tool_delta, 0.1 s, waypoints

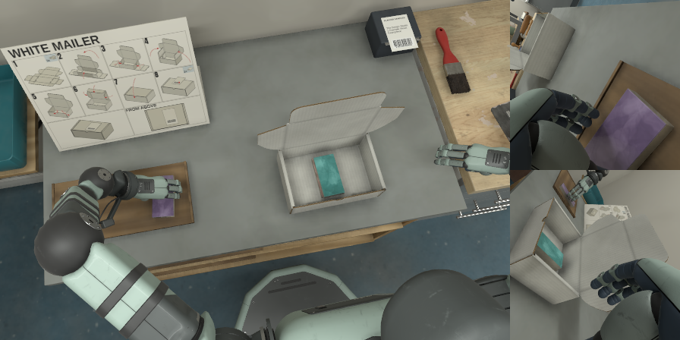R 441 826 281, -22 93 29, -95 -27 17, 67, tips 12 -1 105, 18 79 105, 3 79 106, -10 80 102. L -246 970 247, -1 99 13, -100 0 -7, 66, tips 13 -2 105, 18 -80 106, 4 -80 105, -10 -81 102. Base. Camera 1006, -1 95 31, 100 1 0

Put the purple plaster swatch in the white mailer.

R500500500t500500500i500500500m500500500r500500500 L502500514500500500502t500503500i500500500m500501500r500501500 B500499500
